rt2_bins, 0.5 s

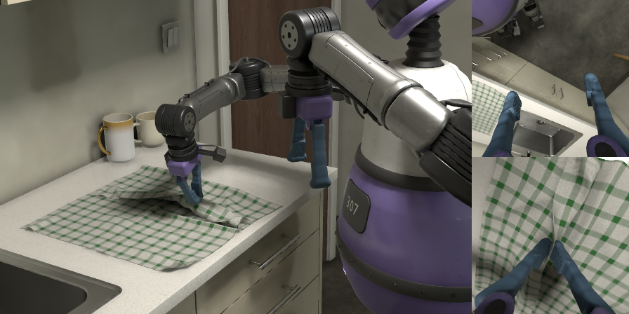R 423 -341 52, -20 -19 -96, 61 74 -28, 1. L 340 232 328, 0 0 -100, 0 100 0, 100. Camera 698 1293 763, -21 -91 -35, -97 23 -2

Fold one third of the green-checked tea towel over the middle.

0 149 148 117 84 155 106 255 128 128 128 128 128 128 0
